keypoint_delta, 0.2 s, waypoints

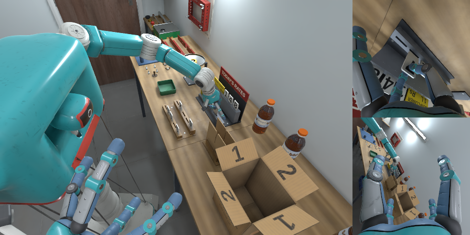R -72 258 122, 39 7 92, 92 -2 -39, 126, tips 0 -73 123, 72 0 123, 0 72 123, -72 0 123. L 190 692 727, 36 92 13, -87 38 -32, 0, tips 0 2 121, 96 0 108, 0 -11 125, -96 0 108. Base. Camera 779, -1 73 69, 100 1 0

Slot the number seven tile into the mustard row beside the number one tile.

R500500500501501500501500500 L500502501497502498505499501t500496498i503500497m500508496r497500497 B500500500
